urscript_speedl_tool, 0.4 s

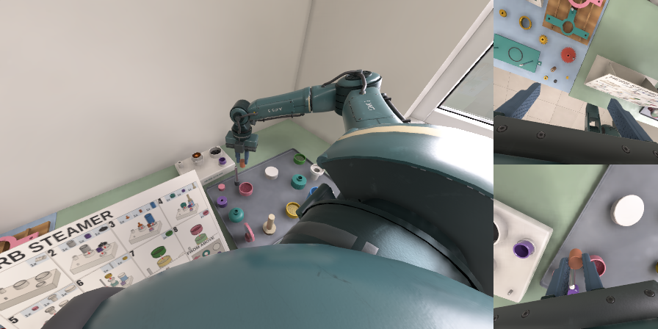R -18 463 476, -1 100 0, 97 1 -23, 22. L -547 143 -32, 0 100 0, 73 0 68, 110. Base. Head -43 46. Camera 577, 0 72 70, 100 0 0

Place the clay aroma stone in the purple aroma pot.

speedl(in_tool([0.054, -0.196, -0.023, 0.00, 0.00, 0.00]), a=5) # right
rq_move(212) # right
speedl(in_tool([0.000, 0.000, 0.000, 0.00, 0.00, 0.00]), a=5) # left
rq_move(0) # left
set_base([0.000, 0.000, 0.000])
set_head([0.00, 0.00])
